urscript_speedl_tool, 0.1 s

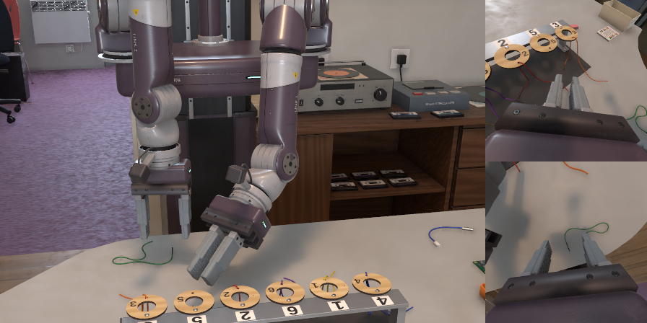R -136 461 894, 2 100 -7, -100 3 5, 60. L -62 462 758, -51 54 -66, -79 1 62, 18. Base. Camera 1303, 0 35 94, 100 0 0

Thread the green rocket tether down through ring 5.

speedl(in_tool([-0.025, 0.001, 0.041, -0.06, -0.18, -0.16]), a=5) # right
rq_move(91) # right
speedl(in_tool([0.000, 0.000, 0.000, 0.00, 0.00, 0.00]), a=5) # left
rq_move(206) # left
set_base([0.000, 0.000, 0.00])
